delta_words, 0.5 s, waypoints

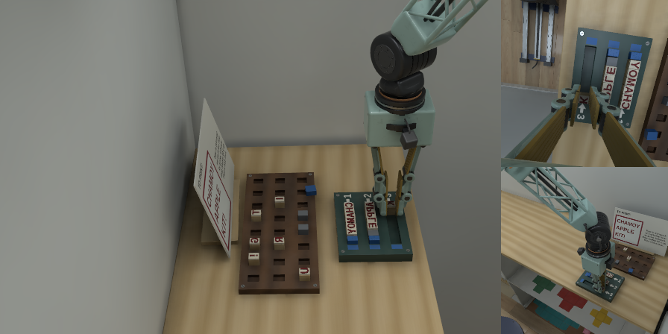R 229 921 1082, 0 100 -1, -100 0 4, 19. Base. Camera 1850, -4 60 80, 100 6 0

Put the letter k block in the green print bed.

R down 1 tipaway 0 open 15 B500500500
